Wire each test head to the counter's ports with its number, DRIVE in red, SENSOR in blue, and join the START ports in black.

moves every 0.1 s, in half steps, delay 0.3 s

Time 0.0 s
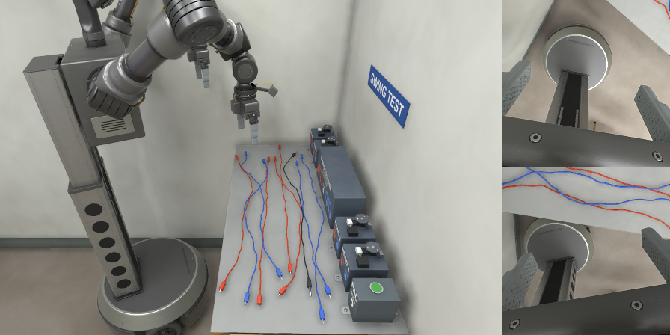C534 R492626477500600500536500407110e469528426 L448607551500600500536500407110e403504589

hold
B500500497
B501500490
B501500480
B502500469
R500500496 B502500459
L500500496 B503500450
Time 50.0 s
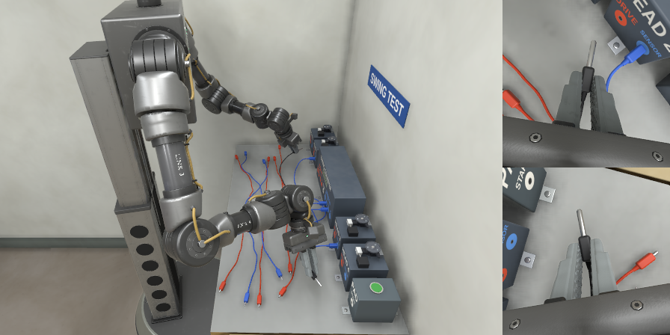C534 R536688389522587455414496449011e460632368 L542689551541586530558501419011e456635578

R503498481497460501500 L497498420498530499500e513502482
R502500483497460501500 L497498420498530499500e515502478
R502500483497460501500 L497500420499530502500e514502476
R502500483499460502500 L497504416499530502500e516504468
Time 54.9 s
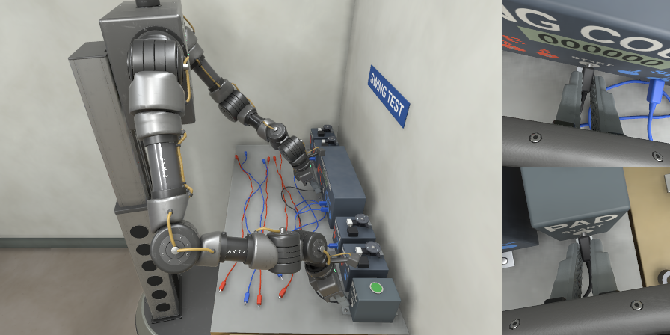C534 R556697374551585489498488401011e457630364 L559697493551586499497500400011e479629546

R530502497 L534502499498500495500
R530502497 L535502497
hold
hold
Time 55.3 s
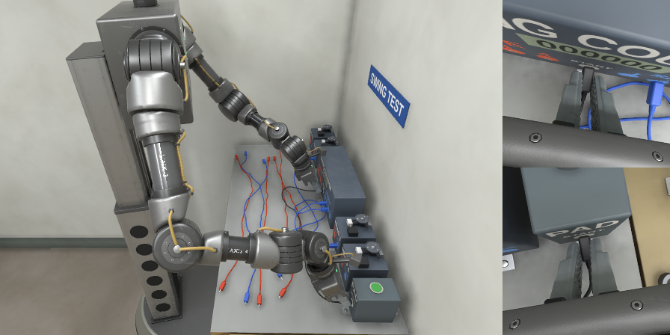C534 R556697374550586488498488401011e459630365 L559697493550587500497501400011e479629545

L538502496
L539502497497498492500
hold
L541502498
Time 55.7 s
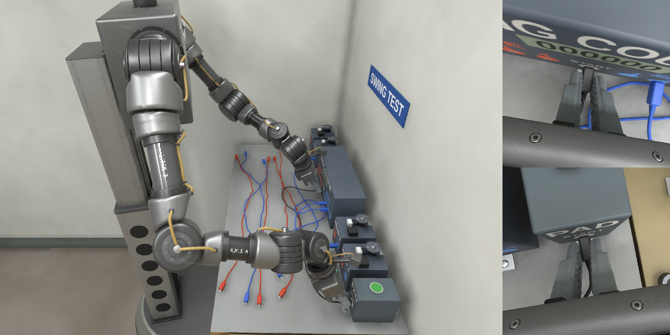C534 R556697374550586488498488401011e459630365 L559697493549587500497501400011e479629545

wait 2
R523502498 L530502499
R514500498499502497500 L519502498498498495500
R504500500 L507502499497498496500
R498500499500500500500 L499500502498500499500
R497500501 L497500501
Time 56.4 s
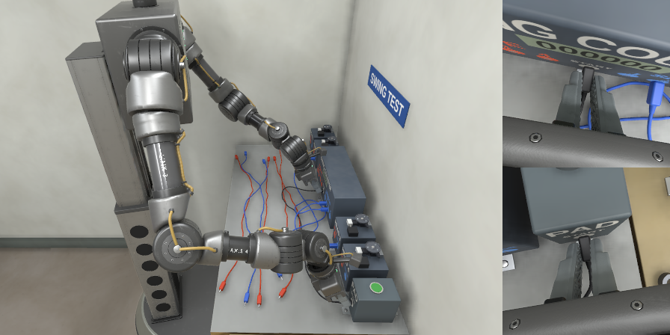C534 R556697374550586488498488401011e458630365 L559697493550587499497501400011e479629545

hold
hold
hold
hold
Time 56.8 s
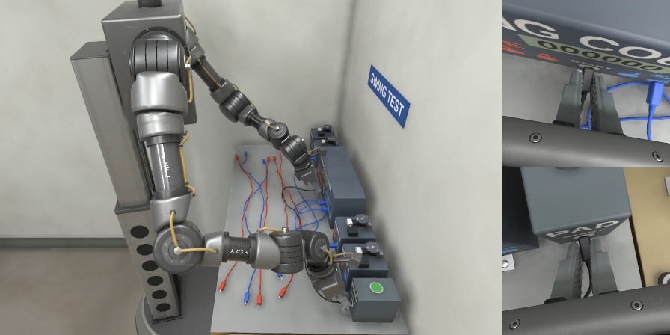C534 R556697374550586488498488401011e457630364 L559697493550587499497500400011e478630547

R497500501500500500511 L497500501500498500511
hold
hold
hold
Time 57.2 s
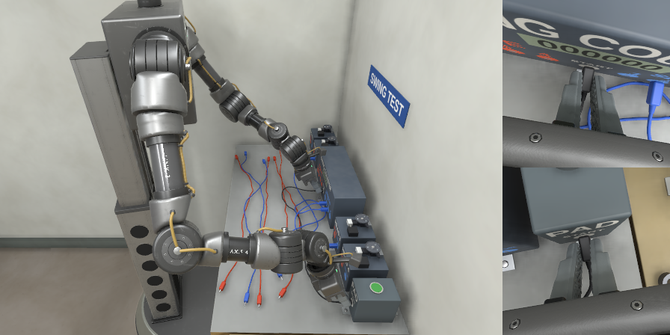C534 R556697374550586488498488401011e457630364 L559697493550587499497500400011e478630547

R491486500 L491488500
R472458502500502500500 L478468500
R456444503502512501500 L464452509500494500500
R454450508502526501500 L455450522500484500500
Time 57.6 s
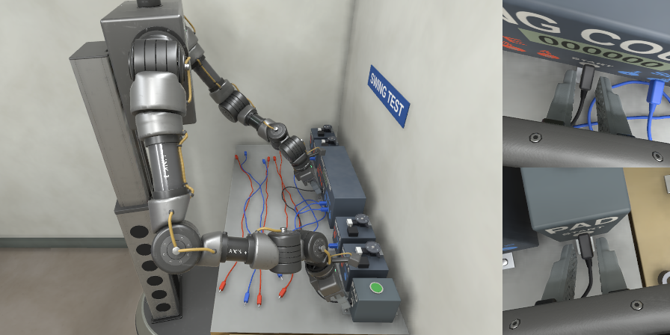C534 R555697374550586488498488401022e456630364 L558697493550587499498500400022e477630547

R461468512502538501507 L456462534500472500497
R471484513502542501500 L466480541500466500500
R479496510504542502500 L477494542500464500500
R480502508504542502500 L481502542500464500500
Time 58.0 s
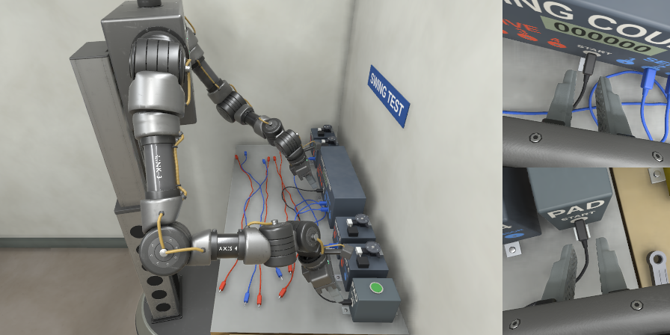C534 R548688374548586484487489401022e449631365 L551688495550587502504500400022e472633553

R479502510504542502500 L481502542500464500500
R481502511502544501500 L480502544500464500500
R480504513502544501500 L480502544500464500500
R481502511503542499500 L480504544502464501500
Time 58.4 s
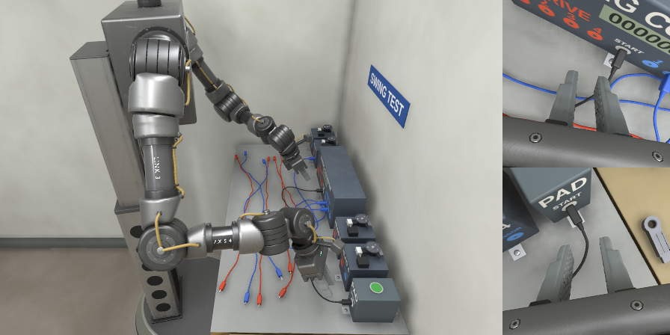C534 R544687376541587473460490409029e448635371 L547687503548587513527500404019e471634556

R481504511503542499500 L482504545502464501500
R481502511503542499500 L481502547500464500500
R479502512503542499500 L479502547500464500500
R479502512503542499500 L478504549500464500500
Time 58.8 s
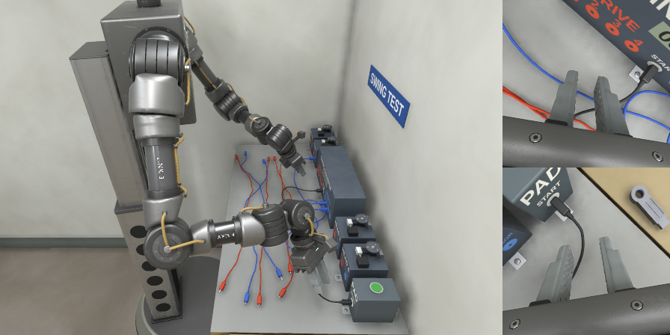C534 R540687378532588464436492423029e450635372 L543688511543587525549500413019e471634559

R479502512503542499500 L479504547500464500500
R479502512503542499500 L478502549501464498500
R478504513503542499500 L478502549500464500500
R478504513503542499500 L478502549502464501500
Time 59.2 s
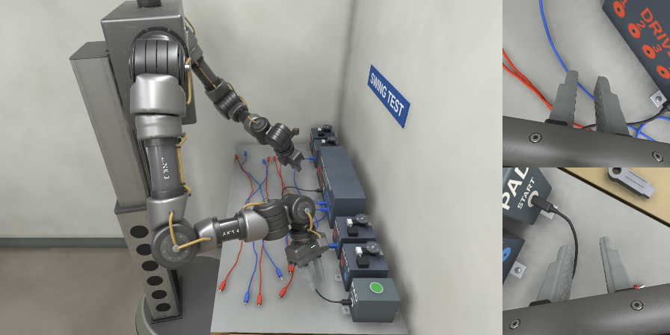C534 R536688380522588458418494444029e453635373 L539688520537587534568500427019e470633562

R478504513503542499500 L477504551502464501500
R478502513503542499500 L475506555502464501500
R477504515504542497500 L476508557500464500500
R477506515502542496500 L474508556500464500500
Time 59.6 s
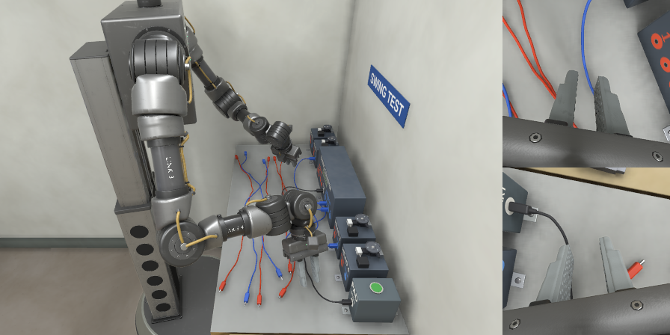C534 R532689383510589456405495469029e455637375 L534689529527587542584500445019e469633565

R474508516501542498500 L472510560500464500500
R472510515501542498500 L472512562500466500500
R471514517504542497500e496510525 L471516568500464500500
R469518518502542496500e492510525 L468520573500464500500
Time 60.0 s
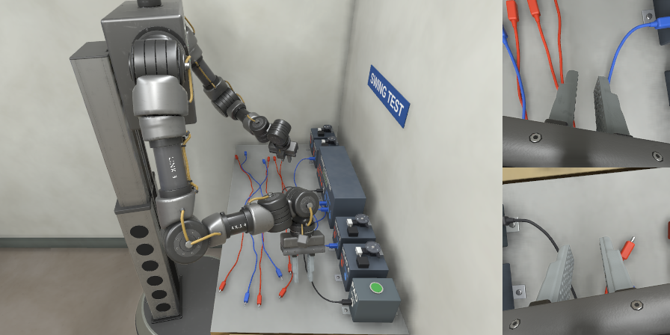C534 R527690385499590456400497496029e457638378 L529690540517586547594500466019e466634569

R466520519501542498500 L470522570500468500500
R465522521499542497500 L472520562500472500500
R474518516501534498500 L481514542501480498500
R487512509 L491506522
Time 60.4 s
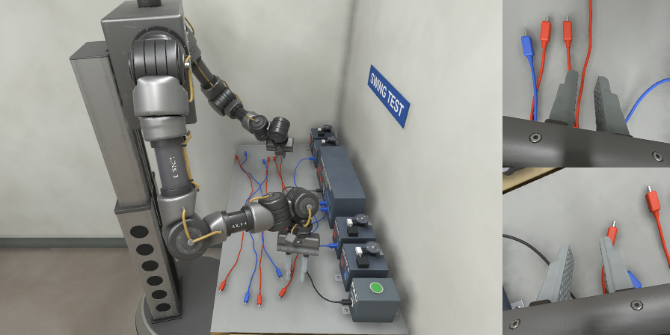C534 R522693389489590459403499524029e456640383 L524693553505587550599500490019e461635573

hold
R500500500500500500500
hold
hold
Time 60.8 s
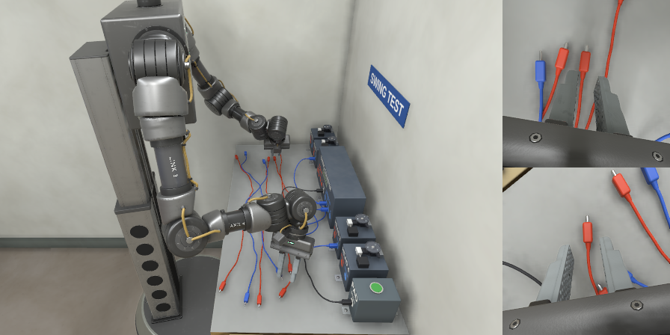C534 R517695391482591462409500542029e455640385 L520696560500587550600499501019e459635575

R500500500
R498500499
L498498499
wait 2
L500500500
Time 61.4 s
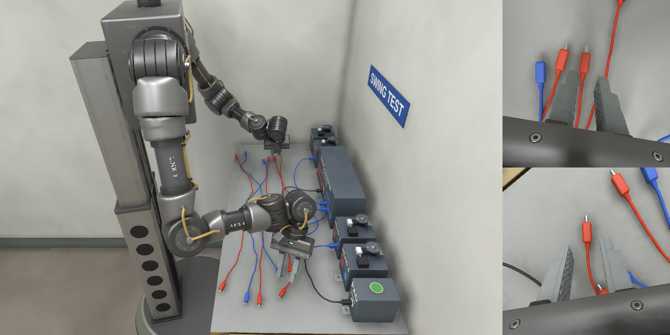C534 R517695391482591462409500542029e455640385 L520696560500586550600499501019e459635575

hold
R500502500 L502504501
R497514496 L501520512499492502500
R493526492 L500536522499486502500
R490534488500498500500 L498540526499486502500
R493532487 L499532520500492500500
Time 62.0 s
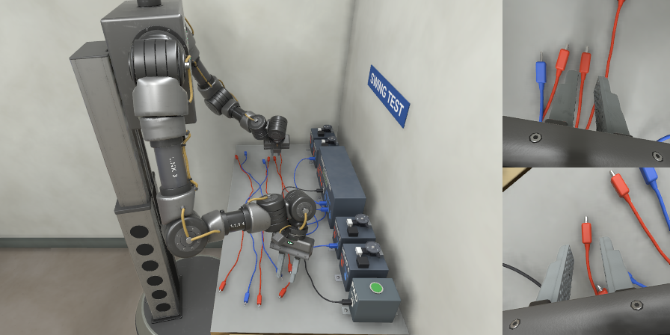C534 R517696391482591462409500542029e455640385 L520696560500587550600499501019e459635575

R494528490 L497524514
R496524491 L497518510
R495520493 L499512506
R496516494 L500508504
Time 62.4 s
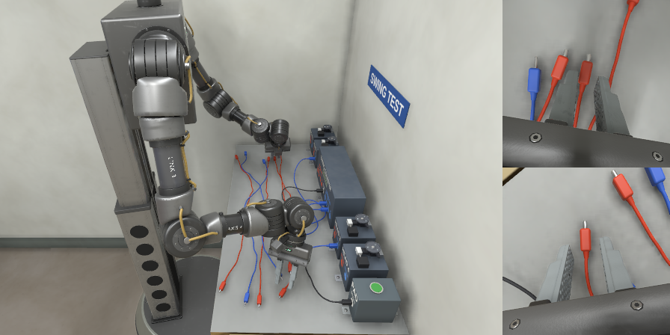C534 R516702389482591462409500541029e453641385 L520703565495587550600500509019e458637571

L501504503
hold
L500500500
R500500500500500500471 L500500500500500500481
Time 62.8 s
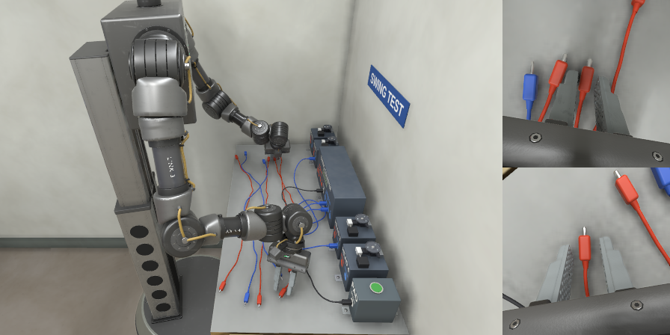C534 R515706387482591462409500541029e452641385 L520705566495587550600500509019e457637571

hold
hold
hold
hold
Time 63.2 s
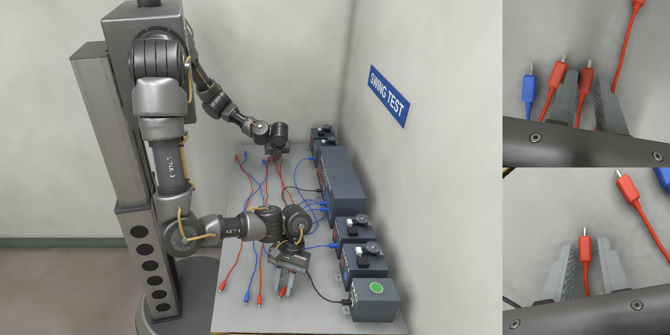C534 R515706387482591462409500541012e452641385 L520705566495587550600500509012e457637570

hold
R507476499500486500500 L504480500500512500500
R513456500500470500500 L512460499500524500500
R520442501500460500500 L519446498500534500500
R520448505500460500500 L521448495500534500500
R522458509500460500500 L521456488500536500500
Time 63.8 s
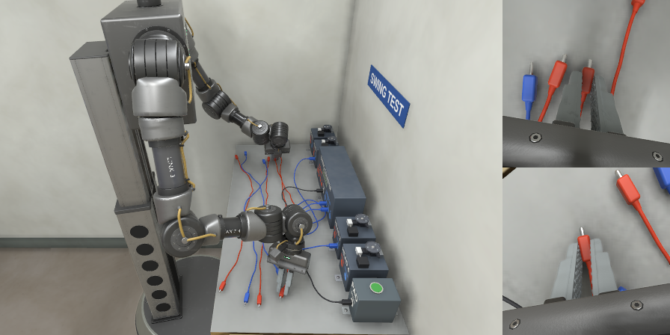C534 R516703387484591461407500536011e452640383 L521703566498587550600500504011e457637573

R524468514500458500500 L524466483500536500500
R527476518500458500500 L525476477500536500500
R527480522500458500500 L527480473500536500500
R526484524500458500500 L526484470500536500500
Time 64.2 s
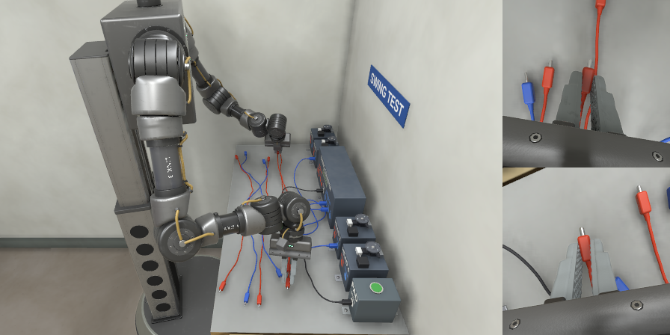C534 R520694389496591458400500510011e452638379 L524694564509587549598500481011e457634580

R524488528500458500500 L522488469500536500500
R523490529500458500500 L520490465500536500500
R522492531500458500500 L518492464500538500500
R520494532503458499500 L517494461500538500500
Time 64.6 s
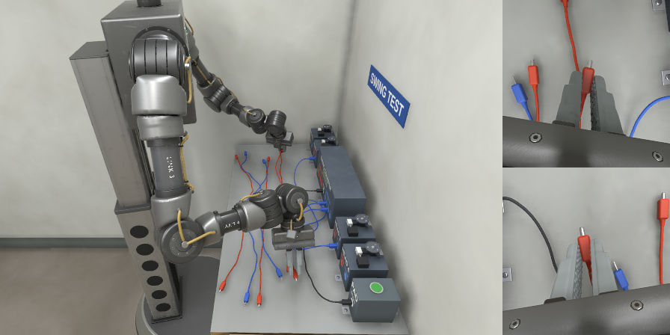C534 R525690393508591458402500482011e453637377 L530690559521587546591500458011e458634580

R520494532503460499500 L515496461498536499500
R516496535500460500500 L513496460500536500500
R515496537500458500500 L513496460500536500500
R515498537500458500500 L512496457500536500500
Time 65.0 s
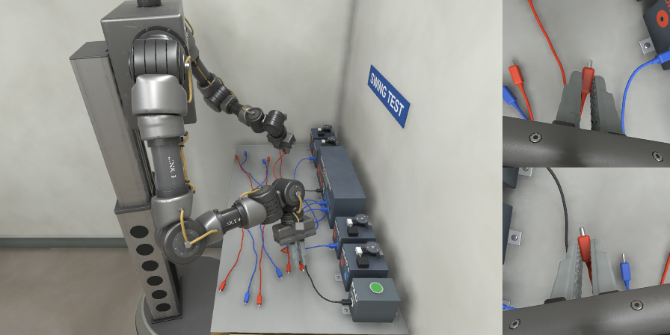C534 R529689399519591462410500455011e454637376 L533689552531586539578501437011e457634580

R514498538502458501500 L511498456498536499500
R514498540500458500500 L511500454498536499500
R513500542500458500500 L510500453500536500500
R513502542500458500500 L511500452500536500500e499506488
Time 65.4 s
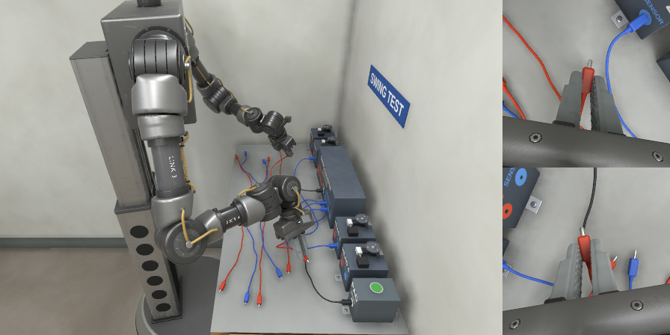C534 R532688406528591469426500433011e455636375 L536688544539587531561500421011e456635579

R514502543500458500500 L510502449500536500500e499504488
R514504547502458501500 L511504445500538500500e500506482
R515504550501458498500 L509506442499538502500e500508478
R513510555503460499500 L509508437500536500500e506506474
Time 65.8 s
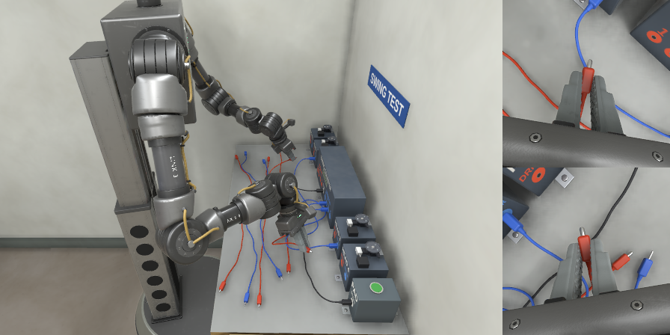C534 R534688414536591477447500415011e455637376 L538688535546586521541500409011e456636577

R515512559500458500500 L511514432498536499500e510506471
R520518563500458500500e532504516 L517520426498536499500e518502464
R525524562500460500500e546500511 L524526429500534500500
R538532546500470500500e553494511 L534532450500524500500
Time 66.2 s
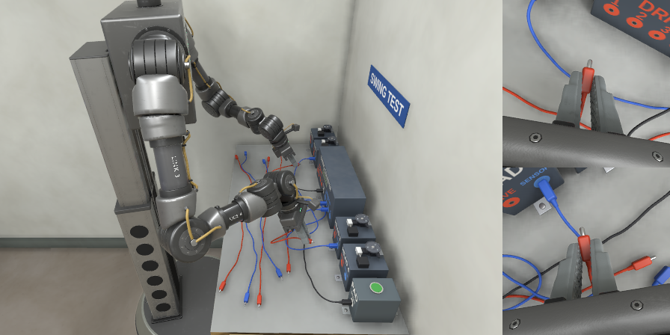C534 R537689423541591488472500404011e458638379 L540690524549587509517501401011e457637572

R545538527502482501500 L539534475
R533528510 L530522493
R513512504 L512510499
L500500500500500500500
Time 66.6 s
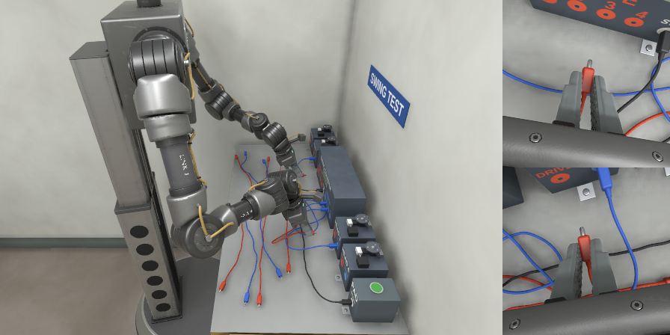C534 R543695434542591498496500400011e467637381 L545695513550586499498501400011e463636565

hold
hold
hold
R516502499 L515500501
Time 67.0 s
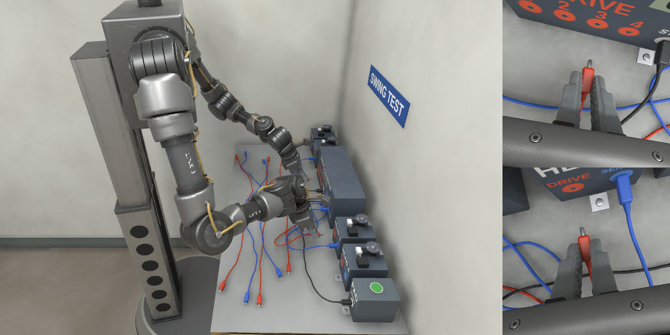C534 R546697435542591499497500400011e468637382 L548697512550587499497500400011e464636564

R531500500 L530500499
R541500498 L538498499
R540500500 L538500496
R534500499 L532500498
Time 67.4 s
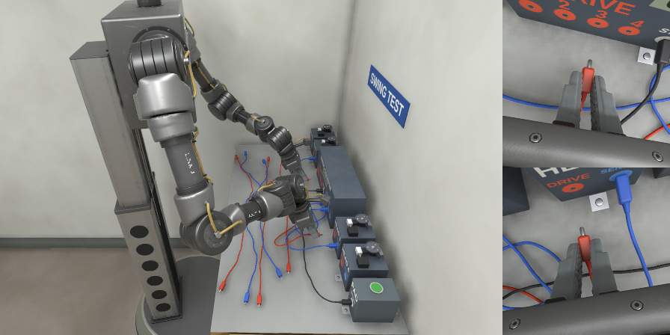C534 R547697434542591499497500400011e470637383 L549697512550587499498500400011e465635563

R525498499 L525498499
R516500499 L516498499
R513498500498500499500 L512498499
R512498499 L511500501
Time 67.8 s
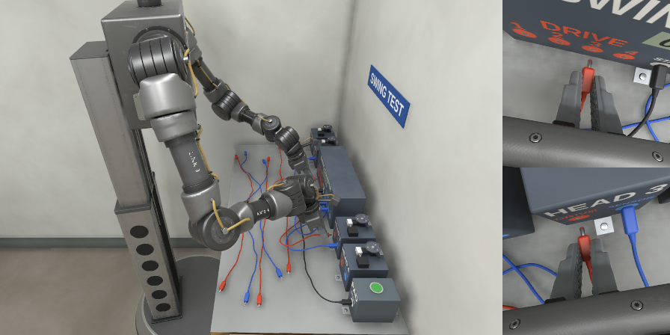C534 R554697435542591499497500400011e474637386 L556697512550587499498500400011e470634560

R513500500 L513500500
hold
hold
hold
